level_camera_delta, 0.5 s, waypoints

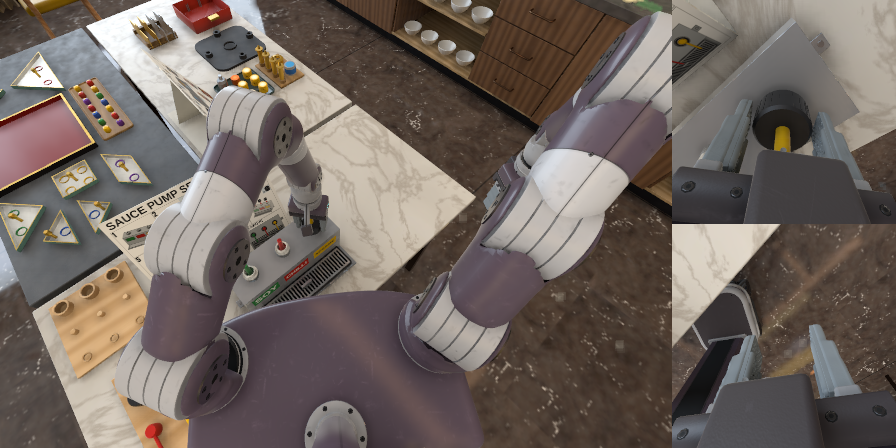R 392 624 387, 0 100 -1, 99 0 16, 48. L -70 764 401, 0 100 0, 99 0 -16, 60. Base. Camera 1693, 0 89 46, 100 0 0

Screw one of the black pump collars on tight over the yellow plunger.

R500500500 L500501500501366501500 B500500500
